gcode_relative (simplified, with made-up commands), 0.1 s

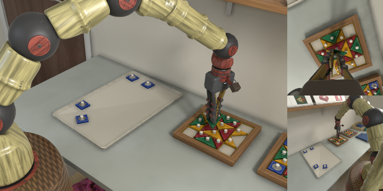R 737 -137 91, -1 0 -100, 99 -14 -1, 10. Base. Camera -62 -757 832, 51 66 -56, 80 -61 1

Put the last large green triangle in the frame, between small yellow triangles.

G91 G1 X8.1 Y-20.7 Z-2.6 A0.0 B0.1 C-1.0 S7.5
